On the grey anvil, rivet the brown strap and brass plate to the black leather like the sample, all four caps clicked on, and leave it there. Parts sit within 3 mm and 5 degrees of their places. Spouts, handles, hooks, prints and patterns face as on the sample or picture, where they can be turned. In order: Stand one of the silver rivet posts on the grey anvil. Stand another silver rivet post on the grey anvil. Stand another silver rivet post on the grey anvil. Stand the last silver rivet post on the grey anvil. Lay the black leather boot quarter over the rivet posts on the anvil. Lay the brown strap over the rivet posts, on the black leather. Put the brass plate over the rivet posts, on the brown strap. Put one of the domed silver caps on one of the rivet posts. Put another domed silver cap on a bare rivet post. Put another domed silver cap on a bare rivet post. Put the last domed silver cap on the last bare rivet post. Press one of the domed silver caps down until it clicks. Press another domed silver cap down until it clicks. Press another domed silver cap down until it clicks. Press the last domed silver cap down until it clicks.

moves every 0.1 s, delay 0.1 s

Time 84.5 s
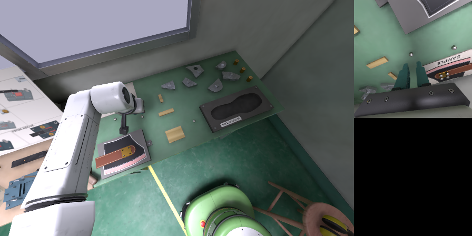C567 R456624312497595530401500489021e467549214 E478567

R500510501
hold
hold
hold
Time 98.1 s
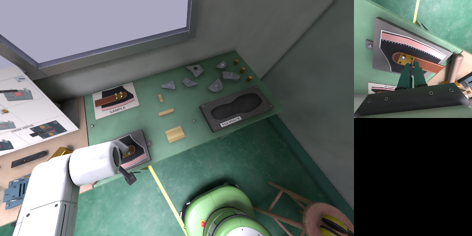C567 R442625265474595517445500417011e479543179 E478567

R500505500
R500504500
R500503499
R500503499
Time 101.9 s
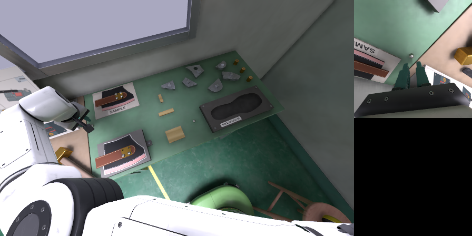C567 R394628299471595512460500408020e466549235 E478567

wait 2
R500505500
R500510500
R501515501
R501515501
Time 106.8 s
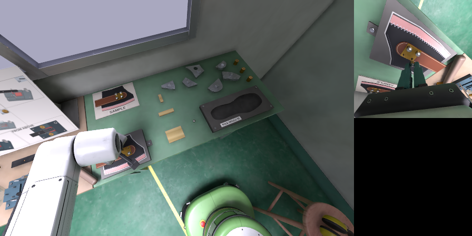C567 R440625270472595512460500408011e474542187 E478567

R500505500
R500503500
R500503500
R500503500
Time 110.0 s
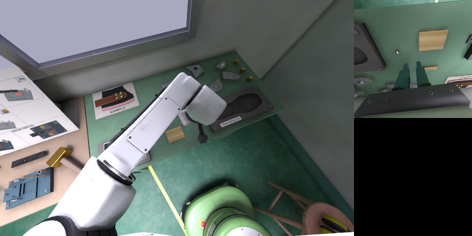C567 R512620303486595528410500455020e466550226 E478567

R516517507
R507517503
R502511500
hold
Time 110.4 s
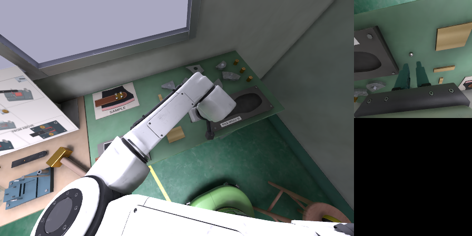C567 R521628307489595529407500463020e468556234 E478567

hold
hold
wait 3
R500505500
R501510500
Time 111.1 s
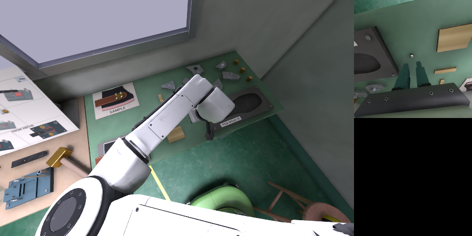C567 R520628307489595529407500463020e468556234 E478567

R501514500
R500515500
R500514500
R500511500
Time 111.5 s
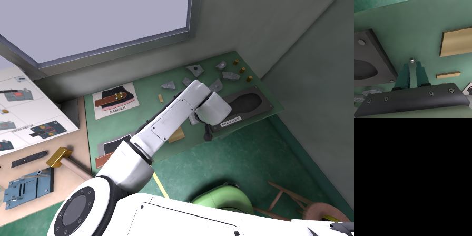C567 R521634307489595529407500463020e469559233 E478567

R500506500
hold
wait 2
R500499500500500500480
hold
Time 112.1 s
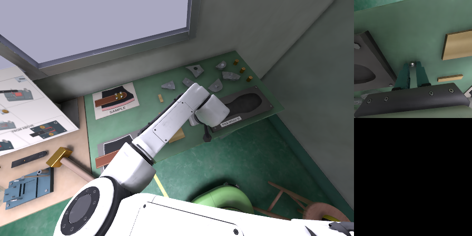C567 R521636307489595529407500463020e470561233 E478567

hold
hold
hold
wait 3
R500492500
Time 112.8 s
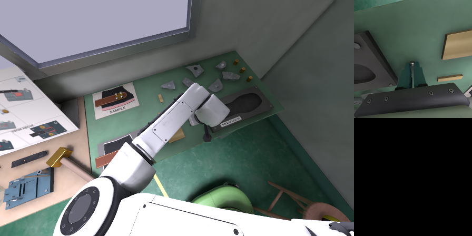C567 R521636307489595529407500463011e470561233 E478567

R500483499
R497469498e493481500
R492461496500501500500
R477468490500506501500
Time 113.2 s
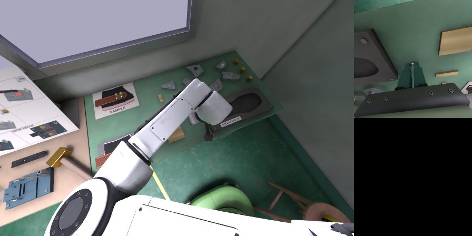C567 R520629307489595529407500463011e469557233 E478567

R462482483500510500500
R453493478500512500500
R451498477500512500500e502474445
R451500478500512500500e507483447
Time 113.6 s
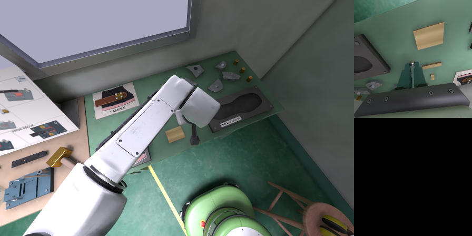C567 R507620301492595530403500474011e465543218 E478567

R451500478500512500500
R452500477500512500500
R451500477500512500500
R451500477500512500500
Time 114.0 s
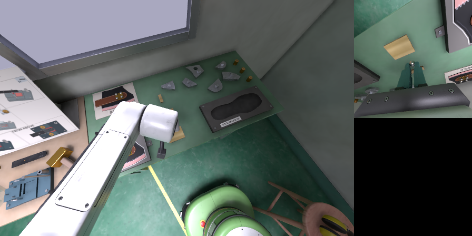C567 R486620291497595531400500491011e468534199 E478567

R451500478500512500500
R452500478500512501500
R453500478501512501500
R455500479501512500500
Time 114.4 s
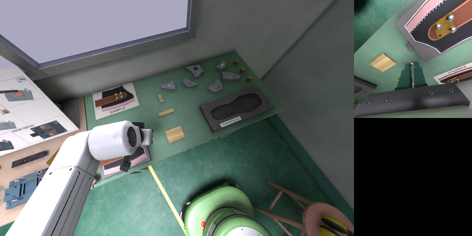C567 R466621282502595530400500507011e472531189 E478567

R459502480500511500500e504509494
R472506487500507501500
R486511494500504501500
R496508498
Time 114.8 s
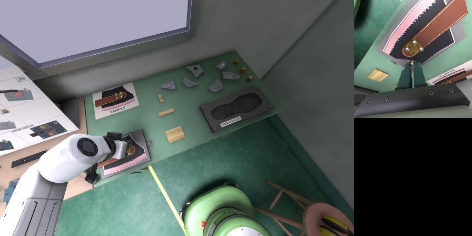C567 R449621274507595531402500521011e474535185 E478567

hold
hold
R500500500
hold
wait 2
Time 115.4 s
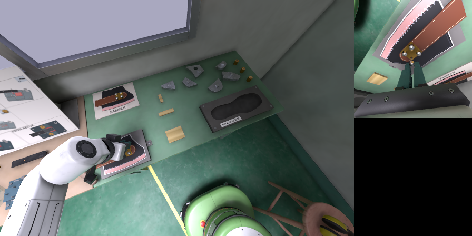C567 R448624274507595530403500523011e474537185 E478567

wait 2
R500504500
R500508500
R501509501
R500507501
R500505500
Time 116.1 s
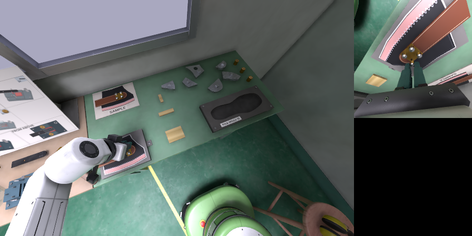C567 R448626274507595530403500523011e474539186 E478567

R500503499
R500503499
R500503500
hold
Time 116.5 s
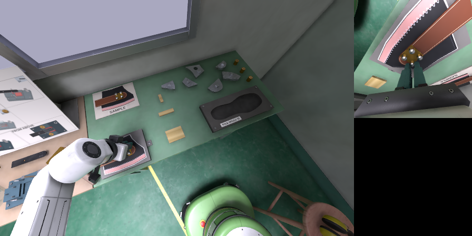C567 R448628274507595530403500523011e474540186 E478567

hold
R500501500500500500510
R500501500500500500509
hold
hold
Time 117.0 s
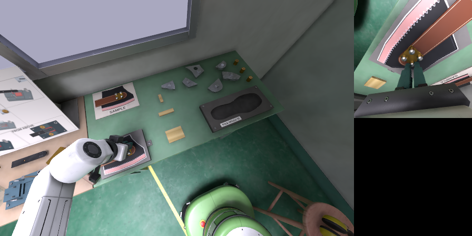C567 R448628274507595530403500523012e474540186 E478567

hold
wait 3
R501496500
R501493500
R500491500
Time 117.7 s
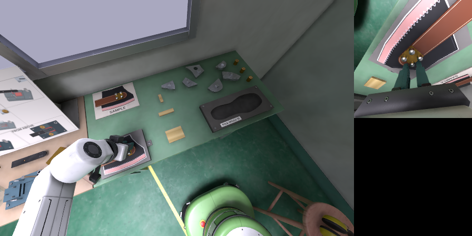C567 R448628274507595530403500523020e474540186 E478567

R500492500
R500495500
R500498500
hold
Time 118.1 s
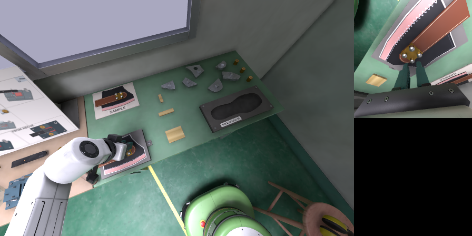C567 R448625274507595530403500523020e474538186 E478567

hold
hold
Re503510498
Re508522494
Re510528494
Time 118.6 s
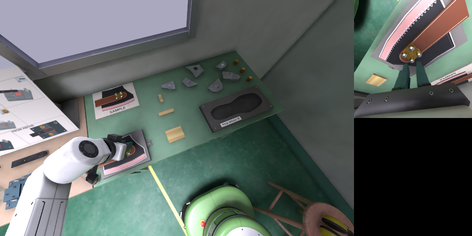C567 R448625274507595530403500523020e475540185 E478567

R500500500500500500480e509527497
R500500500498500500500e506520500
R500500499496500501500e501510504
R500500498492500502500e495498508
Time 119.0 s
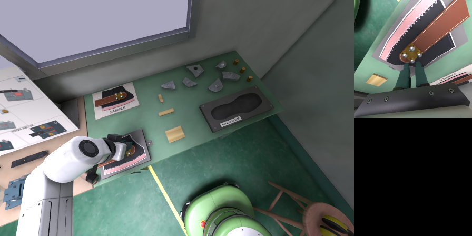C567 R448625274507595529403500523012e478550184 E478567

R500501496488500503500
R499501496485500503500
R499501496484500503500
R499501496487500503500
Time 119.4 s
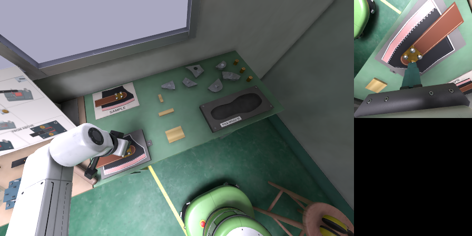C567 R448626272503599512403500523000e474547189 E478567

R499501497491500503500
R499503498495500502500
R500505500
R501505500
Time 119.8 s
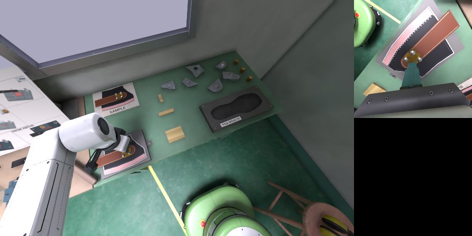C567 R447627271500600500403499523000e471543196 E478567

R501502500
hold
hold
R500505500
R500509500
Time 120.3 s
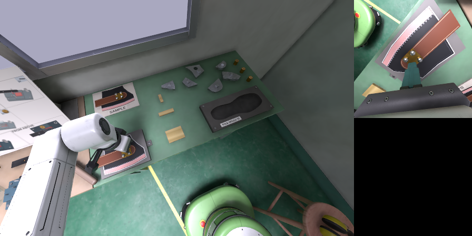C567 R448627271499600500403499523000e470543196 E478567

R501513500
R501515500
R501516500
R501515500
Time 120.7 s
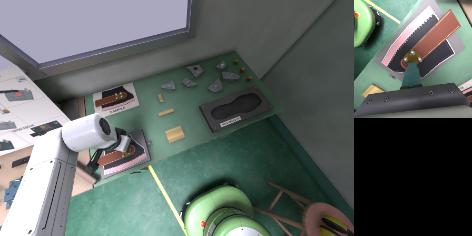C567 R447628272499600500403499523000e470544196 E478567

R501512500
R501508499e499501503
R501504500
R501501500
hold
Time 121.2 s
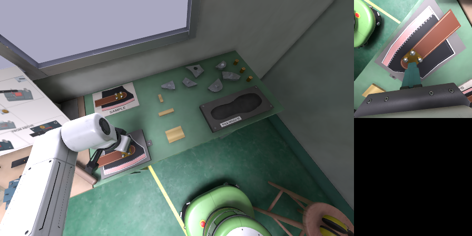C567 R448628271500600500403500523000e470543196 E478567

R500501500
hold
hold
R498497499
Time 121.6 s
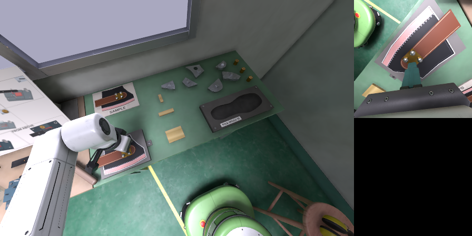C567 R448628271500600500403499523000e470543196 E478567

R494494497
R488495495
R484499493
R488503495
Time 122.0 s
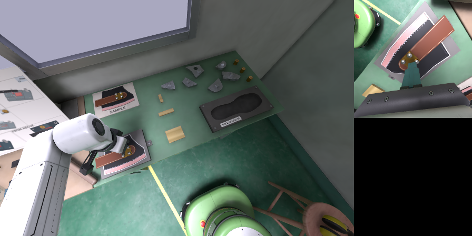C567 R444626270500600500403499523000e470542196 E478567

R495506498
R499508500
R500510500
R500513499
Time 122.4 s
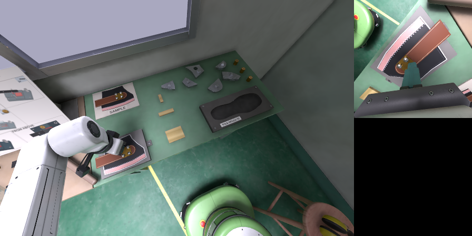C567 R442628269500600500403500523000e470544196 E478567

R500515499
R500515499
hold
R501512499
R501508499
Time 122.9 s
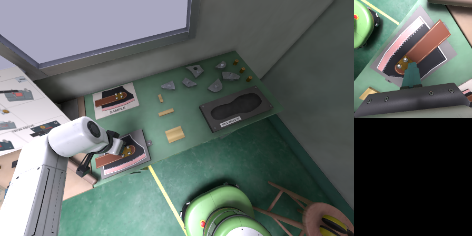C567 R441628269500600501403499523000e470544196 E478567

R501504499
R501501499
hold
hold
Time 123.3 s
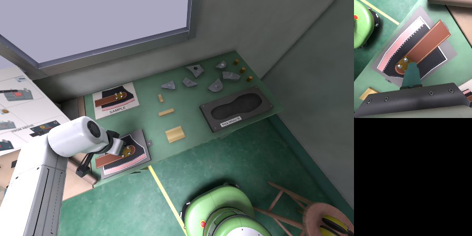C567 R442627269500600500403500523000e471544196 E478567

R501497497
R503494493e500493496
R505495488
R507499484
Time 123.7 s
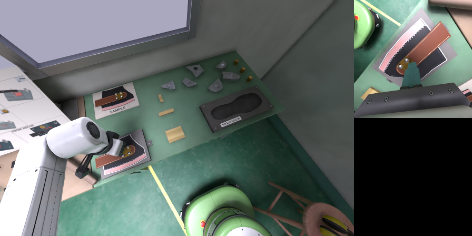C567 R442626267499600500403499523000e471542193 E478567

R505503488
R503506494
R501509499
R500510499
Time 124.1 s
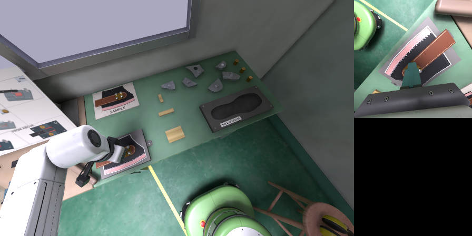C567 R444627263500600500403500523000e473542190 E478567

R500513499
R500515499
R500515499
hold
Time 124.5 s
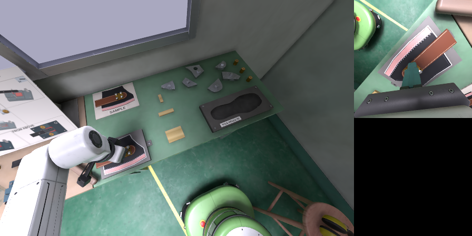C567 R444628263499600501403499523000e473543190 E478567

R500512499
R501508499
R501504499
R500501499
R500501499
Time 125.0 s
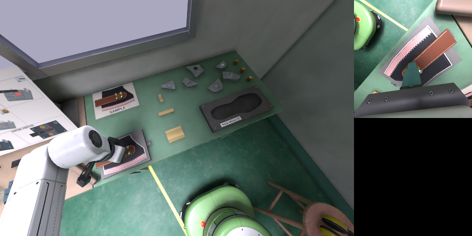C567 R444627263499600500403499523000e473543190 E478567

hold
hold
R502497500
R506494502
R512495505e498494502
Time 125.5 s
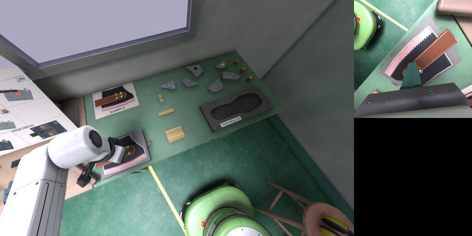C567 R445627263500600500403500523000e473543190 E478567

R516499506
R512503505
R506506503
R502509501
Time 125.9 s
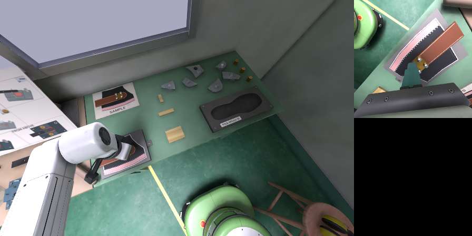C567 R450627265499600500403499523000e473542190 E478567

R500510500
R500513500
R500516500
hold
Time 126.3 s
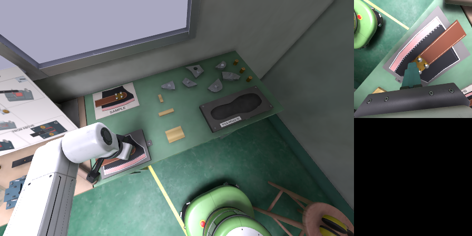C567 R450628266500600501403499523000e472543191 E478567

hold
R501512499
R501508499
R500504499
R500501500
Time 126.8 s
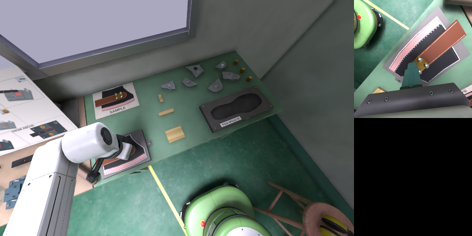C567 R450628265500600500403499523000e473543190 E478567

hold
hold
R500493500500500500540
R500485499500500500540
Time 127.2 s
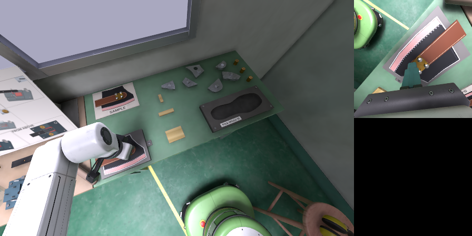C567 R450628265500600500403500523000e473543190 E478567

R500476497500500500540
R499473495500500499540e500482493
R498474492500500500540
R498477490500500500540
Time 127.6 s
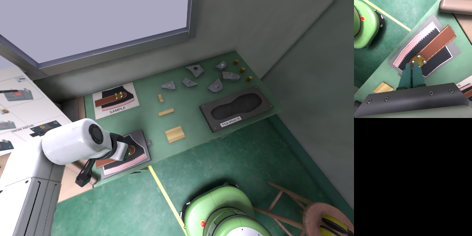C567 R450616263500600500403500523016e473536187 E478567

R498478488500500500540
R497479487500500500540
R497479487500500500540
R497480487500500499540
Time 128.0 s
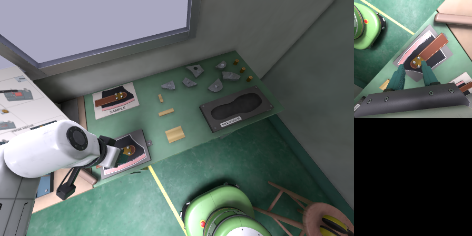C567 R449609259500600500403499523048e474532183 E478567

R497482488500500500540
R498485491500500500533
R499492495e501490498
Re500495500
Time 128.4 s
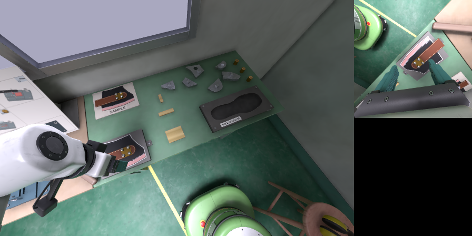C567 R448602255500600500403500523084e477528179 E478567

hold
hold
hold
hold
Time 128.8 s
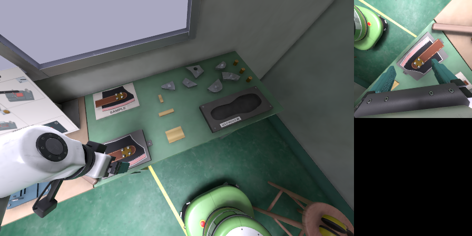C567 R447603255500600500403500523094e477527179 E478567

hold
hold
hold
hold
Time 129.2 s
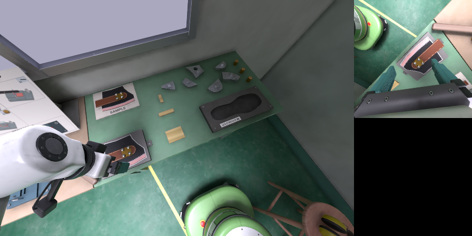C567 R447602255500600500403500523094e477527179 E478567

hold
hold
hold
hold
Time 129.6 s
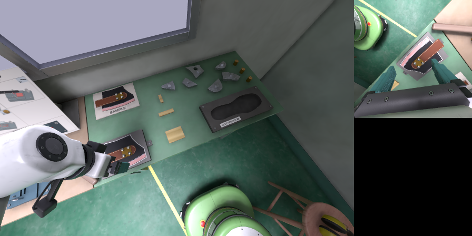C567 R447602255500600500403500523094e477527179 E478567

done
